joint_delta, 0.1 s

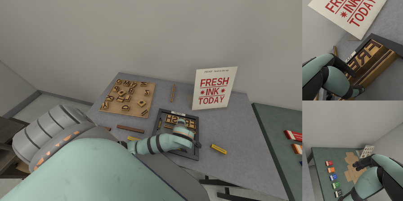R joints 154 78 -109 95 -128 131 -153, 399 -305 1459, 0 0 -100, 77 -64 0, 81, tips 13 -10 103, 18 89 104, 3 90 105. L joints 6 2 -45 117 7 -123 99, 350 57 916, 10 4 -99, -93 -36 -10, 11, tips 13 -23 105, 13 -56 105, 6 -37 60. Torso joints 349. Base. Head 35 50. Camera 72 43 1473, 50 37 -78, 58 -81 -2

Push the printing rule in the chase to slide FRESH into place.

L499490504509500487492501t500500500i500501500m500500502 B500500500 E500500
